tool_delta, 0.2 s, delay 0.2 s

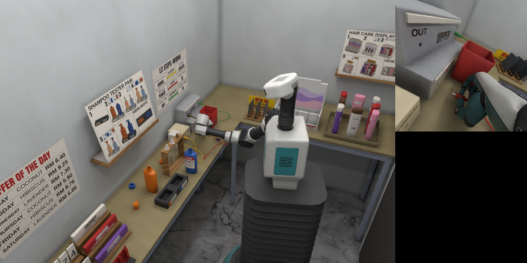R -13 1239 1821, -18 96 20, 44 -11 89, 0, tips 18 36 106, 20 56 108, 6 45 62, -10 43 55, -22 42 50. Base. Camera 1264, -2 57 82, 100 4 0

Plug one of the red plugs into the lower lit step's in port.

R499501499t501508496i500492495m500500500r500499501l500500500 B500500500
